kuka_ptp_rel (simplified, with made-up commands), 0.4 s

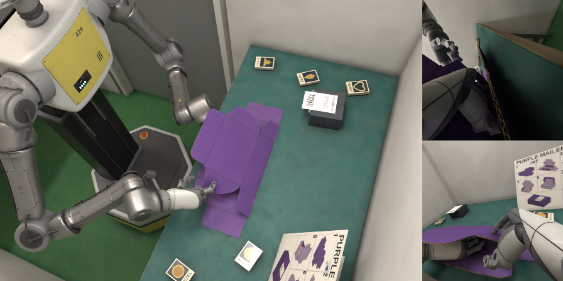R joints 7 43 -27 124 44 -45 61, 543 -147 103, -1 77 -64, 100 2 1, 35, tips 13 16 134, 17 87 136, 7 47 75, -11 44 67. L joints 15 16 -47 104 5 -40 -46, 598 -16 12, 80 0 -60, -2 100 -3, 42, tips 12 -11 131, 16 -91 132, 7 -47 80, -11 -44 72. Torso joints 759. Base. Camera 874 -486 1188, -29 39 -87, 91 39 -13

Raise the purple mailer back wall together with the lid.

R: PTP_REL {A1 0.45, A2 0.22, A3 0.13, A4 -0.12, A5 0.43, A6 -0.14, A7 0.08}
R: GRIP(34.8)
L: GRIP(41.1)
